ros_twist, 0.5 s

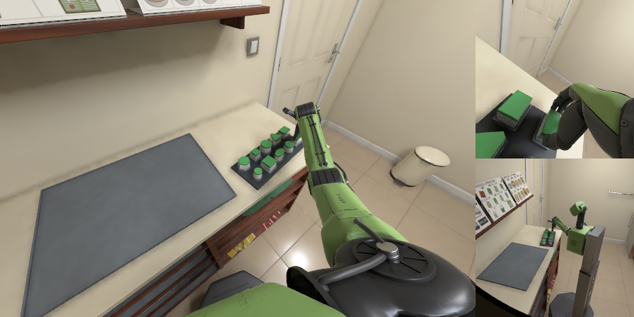R 627 -515 66, 8 4 -100, 44 -90 0, 48, tips 16 14 124, 24 76 125, 7 77 125, -10 43 56. Base. Head -18 48. Camera 127 -26 592, 63 -21 -74, -31 -95 0

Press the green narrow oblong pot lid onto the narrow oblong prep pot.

twist: {linear: {x: -0.001, y: 0.000, z: 0.002}, angular: {x: 0.00, y: 0.01, z: 0.00}}
gripper: {position: 0.033}
thumb: {thumb_x: 0.000, thumb_y: 0.000, thumb_z: 0.000}
index: {index_x: 0.000, index_y: 0.000, index_z: 0.000}
middle: {middle_x: 0.000, middle_y: 0.000, middle_z: 0.000}
ring: {ring_x: 0.000, ring_y: 0.000, ring_z: 0.000}
cmd_vel: {linear: {x: 0.000, y: 0.000}, angular: {z: 0.000}}
head: {pan: 0.00, tilt: 0.00}
